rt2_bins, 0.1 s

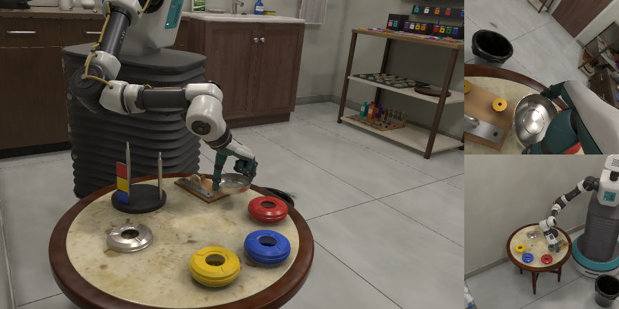R 476 -359 570, 1 2 -100, 54 84 2, 91, tips 15 -5 124, 24 101 126, 6 100 126, -10 43 56, -22 42 51. Base. Camera 755 -1259 1030, -28 88 -38, 94 33 6

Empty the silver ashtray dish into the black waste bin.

0 125 110 125 128 129 130 54 128 128 128 128 128 128 128 128 128 128 128 128 128 128 128 128 128 128
